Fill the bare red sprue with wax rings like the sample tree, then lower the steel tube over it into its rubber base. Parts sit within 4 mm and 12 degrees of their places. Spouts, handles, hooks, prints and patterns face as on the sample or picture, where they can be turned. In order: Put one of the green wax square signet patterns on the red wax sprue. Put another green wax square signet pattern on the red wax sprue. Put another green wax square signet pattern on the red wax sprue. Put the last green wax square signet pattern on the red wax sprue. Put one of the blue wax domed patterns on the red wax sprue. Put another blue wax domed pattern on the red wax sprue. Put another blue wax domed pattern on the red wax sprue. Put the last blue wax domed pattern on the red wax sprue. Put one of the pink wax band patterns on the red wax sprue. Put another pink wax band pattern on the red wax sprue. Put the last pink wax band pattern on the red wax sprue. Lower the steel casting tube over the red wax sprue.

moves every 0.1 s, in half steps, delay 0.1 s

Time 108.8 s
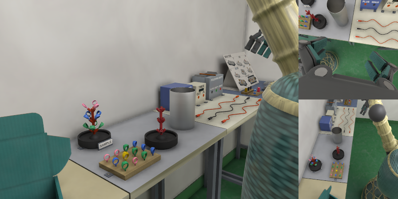C515 R613525520459590513572523565112e557447426

hold
R498500501
R495504506502498499500
R487512516504496499500e506498501
R478518528507496500500e510496500
R470522538510494500500e511494502
R460528548513492498500e514494502
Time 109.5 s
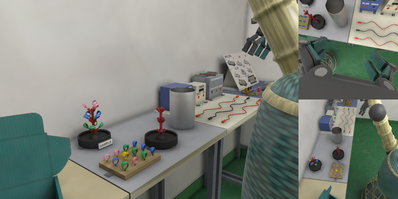C515 R610527524459590515571521568112e557447426

R448532554516490498500e516492501
R437534559519488499500e519492499
R425536563520488501500e522492499
R413538564523490501500e523490501
R399534561524490503500e523488498
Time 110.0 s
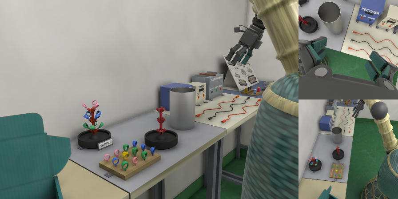C515 R595536539458588523563510577112e562445428

R388528557524490503500e528488498
R381524550525490504500e529488496
R374518543526492506500e529488496
R368512532525494504500e530488494
R367504520523496505500e531488495
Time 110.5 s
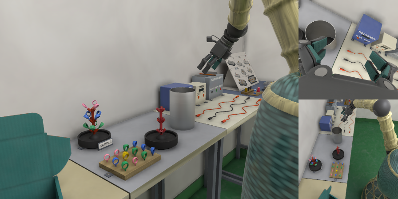C515 R564545554453580537556494583112e568443428

R370496511522496507500e532486497
R375492500520498508500e532488497
R381486491517498507500e532490497
R388482484515498507500e532490497
R400480480513500505500e530490498
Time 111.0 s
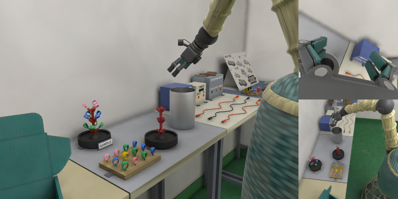C515 R530544557448570550554481582112e575440427

R412480476511500505500e528492498
R426480474508500504500e523494498
R438480475508500504500e522494499
R453484479e520494501
R467488484502500503500e514496502
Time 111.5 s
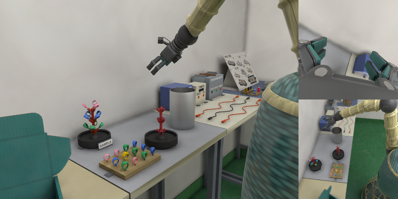C515 R507539551446563557555475580112e580438425

R480494489e508498501
R491498494
hold
R500498500
hold
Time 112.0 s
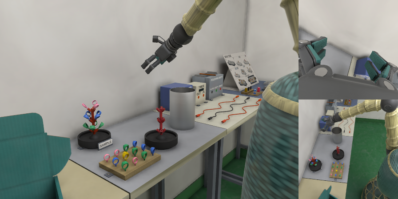C515 R502538548445561557555475579112e582438425

hold
R499502498
R493510493
R484524484497500500500e505504514
R475540476493500497500e503506522
R465554464489502498500e506508530
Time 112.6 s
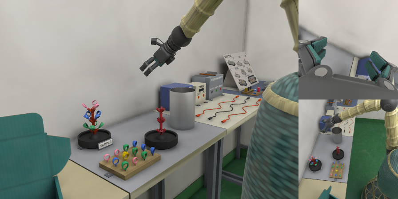C515 R500541546446562556555476580112e582438427

R459564453487502499500e508508539
R455570439486502498500e508510543
R451572427485502496500e512514548
R447574415485502496500e512518552
R450570405485502496500e511520554
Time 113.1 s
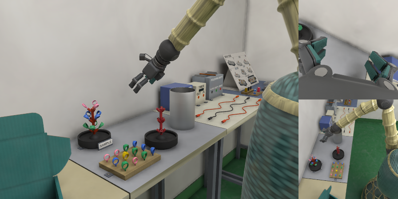C515 R488559530449570550557484581112e585441438

R454564393485500496500e515520556
R458552388485500496500e521524564
R464542386483500497500e523526564
R471530386485500496500e525528563
R476518387488500496500e528530564
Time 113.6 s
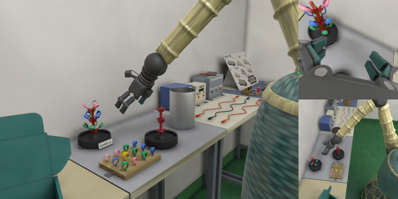C515 R476573501452578540558493581112e589446453

R484504394489500498500e528532561
R491494404492500499500e529530558
R497486412493498500500e527530552
R500482424494498499500e525528546
R504480436494500499500e522526541
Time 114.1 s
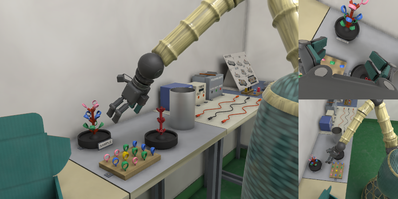C515 R473572474454581535558498581112e595454467

R506480449e520522535
R507482458e515520528
R505486469e513516522
R505490482498500501500e510510515
R501494492e506504508
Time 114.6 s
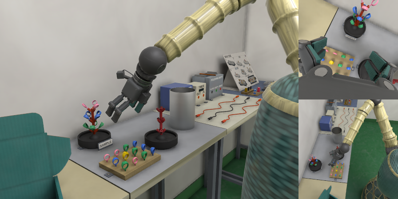C515 R475567463454582534558499581112e600459475

Re501502504
R499500498
hold
hold
R495512506500500500460
R490526514500500500460
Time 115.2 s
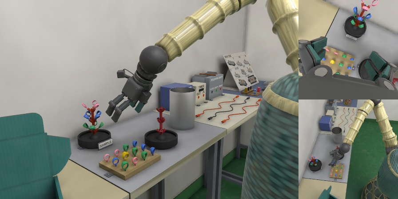C515 R475567462453582533558500581112e601460477

R492548513500500500460
R497562507500500500460
R502570496500500500460
R506566488500500500460
R507554490502500499477
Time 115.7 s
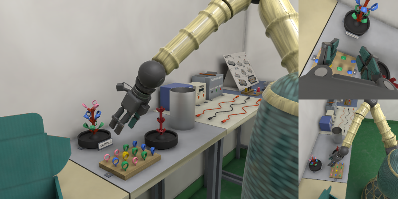C515 R474580464454582533558500581051e592464480

R502536496
R502518499
hold
hold
hold
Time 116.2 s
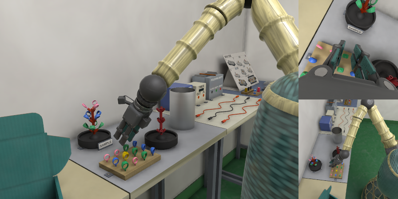C515 R475589463454582534559500581028e587467481

R497510500
R496520498
R497526500
R500526500
R502518499
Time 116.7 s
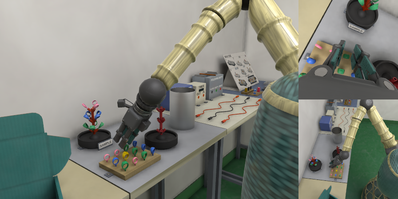C515 R474593463454582534559500581028e584468483

R500512497
hold
hold
hold
R500500500500500500492
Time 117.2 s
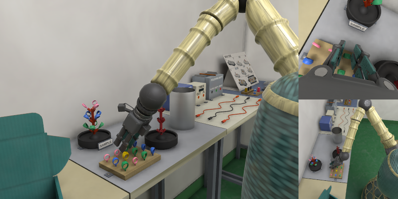C515 R474596463454582534558500581028e583470484

hold
hold
hold
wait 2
R500486500
R501470502500498500500
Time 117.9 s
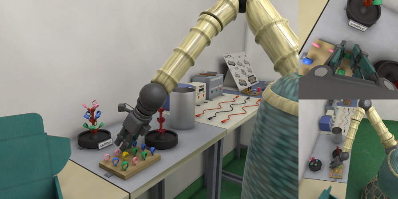C515 R474596463454582534558500581022e583470484

R504450509495492493500
R508442519491486487500
R510452527487480482500e563508524
R511472534485476476500e558554565
R511484536486474473500e547584584
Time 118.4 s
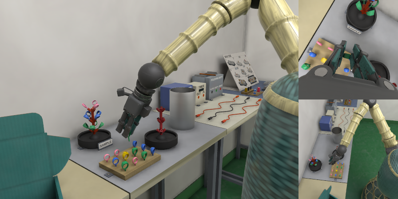C515 R477583467460589522548500588022e595467484

R515486538486470470500e534578572
R521486544487464465500e514562551
R525488549487458458500
R532498556488456452500
R540508560493454449500
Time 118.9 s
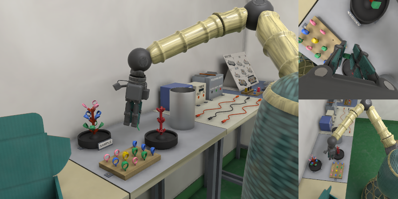C515 R482580479489599501517501599022e602485501

R538520547498464462500
R530528525501482480500
R521524512503494490500
hold
hold
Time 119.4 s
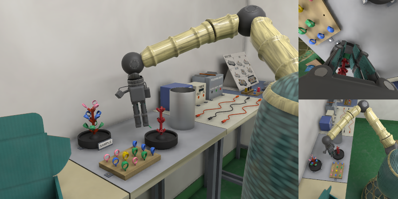C515 R491585488512599499496502600022e597491504

hold
R502500499
hold
hold
hold
R508498501
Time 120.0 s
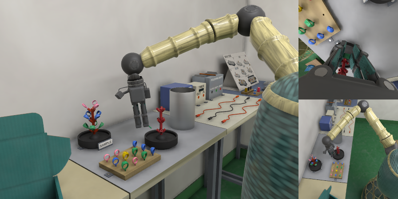C515 R491585488513599499496501600022e597491504

R518498505
R522500504
R518502502
R513506501499500498500
R510508500
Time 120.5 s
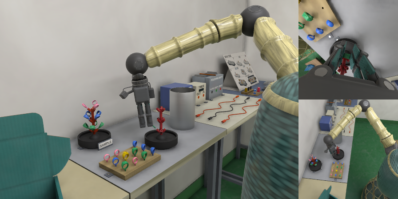C515 R495585489513599499496501600022e601491504

R508510501
R508510501
R509510499
R510510498
hold
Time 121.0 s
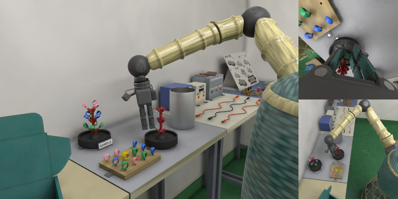C515 R497588489513599499496501600022e602492505

hold
hold
R500500500
hold
hold
hold
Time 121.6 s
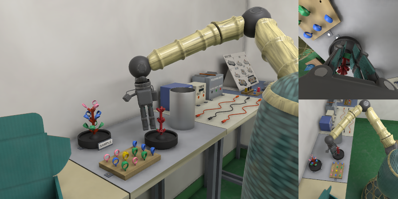C515 R498588489513599499496502600022e603492505

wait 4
R500500500500500500506
hold
hold
R490490497
R478478496
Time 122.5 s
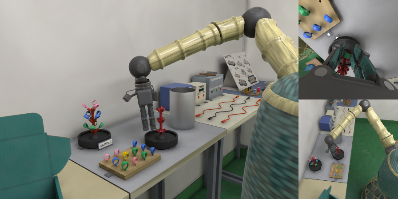C515 R498588489513599499496502600028e603492505

R473476497
R477482499
R487490499
R494496499
R499498498
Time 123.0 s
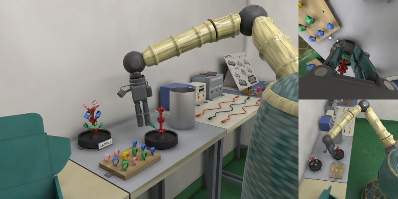C515 R492584489513599499496502600028e599490504

R499498498500500500472
hold
R500500500
hold
R502502499
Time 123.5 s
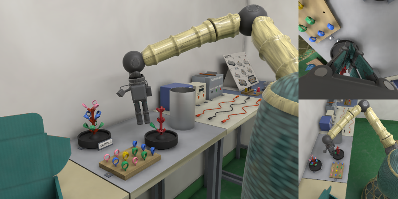C515 R492583489513599499496502600000e598490504

R506506498
R510510500
R510510500
R508512501
R506512501
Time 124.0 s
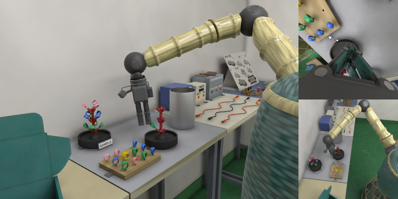C515 R494585489513599499496502600000e600491504

hold
hold
R496494498500500500522
R488480494501502502500
R474468474502512513500
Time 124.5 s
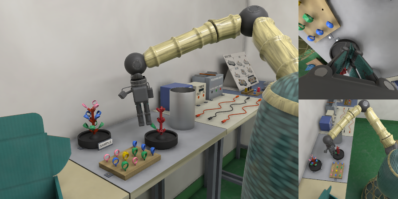C515 R493585489513599499496502600008e599491504

R465462451502526528500
R472474432506538543500
R479492425509546550500
R485502427512544548500
R487506433513540542500
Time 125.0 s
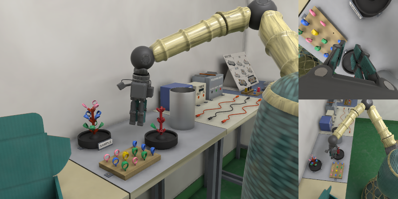C515 R487579476485599504523500597028e606484500

R491512438515536536500e484424433
R494518446515532528500e461422424
R495522447516528526500e450452447
R495528452513524522500e447490484
R498536470509516516500e449510504
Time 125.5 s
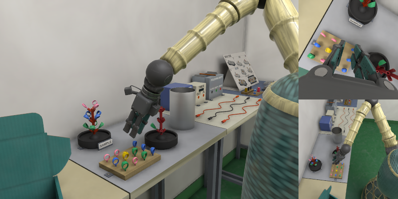C515 R484582460459587527553499585028e600467484

R497534485504510509500e460512506
R497520492e480508502
Re496502501
hold
hold
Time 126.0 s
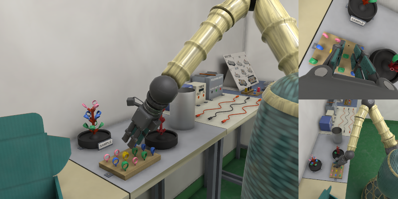C515 R483589455454582534560500580028e591468484

R500512500
R498522501
R498528501
R500528500
R502522499
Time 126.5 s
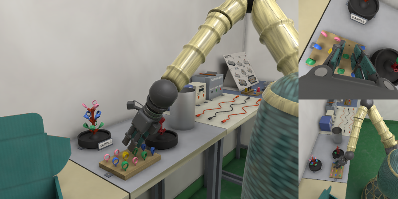C515 R483593456455582534560500580028e589470486

R500514500
hold
hold
R500498497500500500492
hold
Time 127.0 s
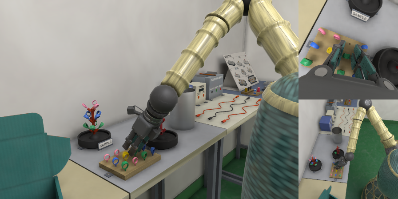C515 R483596456455582534560500580028e587472487

R500500500
hold
hold
hold
R500486500
R498470501
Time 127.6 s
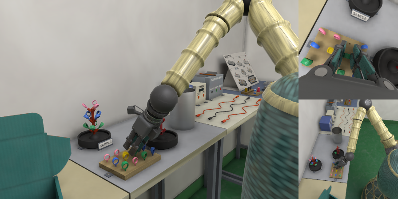C515 R483596455455582534560500580022e587472487

R494452516498502497500
R489444537495508493500
R488448562489520488500
R492460579485530482500
R498472587479536478500
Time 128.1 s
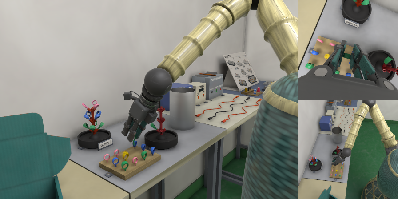C515 R482584463461586534566500575022e595468484

R507480590475540478500
R519486589473542480500
R528488588472540481500
R536492582471540484500
R544498579471540486500
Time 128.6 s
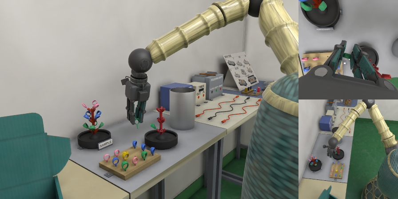C515 R485579488490598520588500547022e600475492

R556504573469540488500
R563508565470538489500
R569516552475532493500
R570524536482524495500
R550526516489514498500
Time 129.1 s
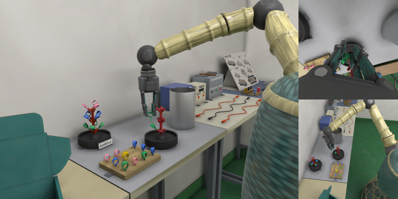C515 R501581507503600493599498513022e613486502

R529528499
R510518493
hold
hold
hold
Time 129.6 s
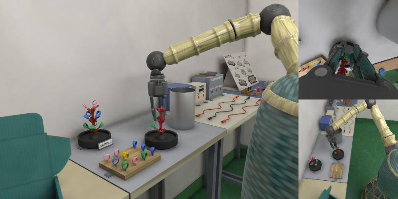C515 R508586508503599487600498507022e620490504

hold
R500498490
R502496482
R502496479e504502502
R502500482499500498500e502504503
R501506487e498502501
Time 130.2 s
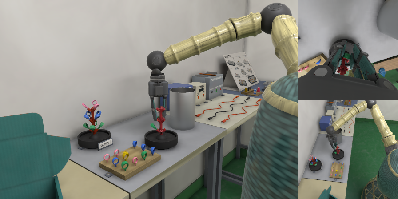C515 R509585505503599488600498507022e621490504

R499508491e497500500
R500508490
R500510490
R500510490
R499510488
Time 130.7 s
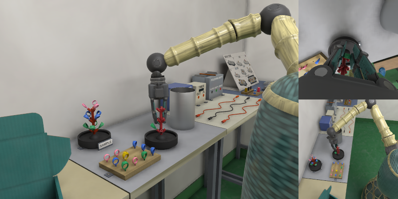C515 R509587503504599487600497507022e620490504

R500508490
hold
hold
hold
R499500498
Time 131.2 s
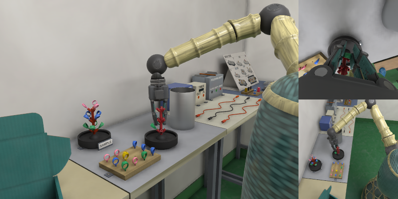C515 R509589501504599487600497507022e620490504

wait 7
R499500498500500500506
hold
hold
hold
R501496504
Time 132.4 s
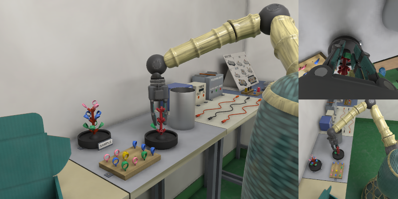C515 R509589501504599487600497507028e619490504

R500484517
R498472528
R497474527
R498482518
hold
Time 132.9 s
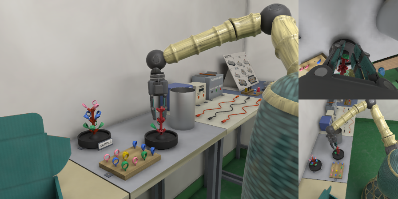C515 R509584507504599487600497507028e620490504

hold
R499500498500500500472
hold
hold
hold
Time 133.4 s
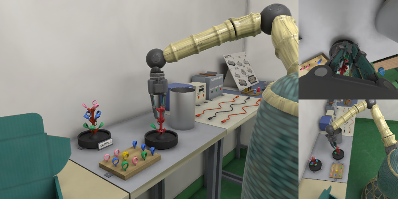C515 R509583507504599487600497507002e620490504

hold
R499504496
R500510490
R502512489
R500512490
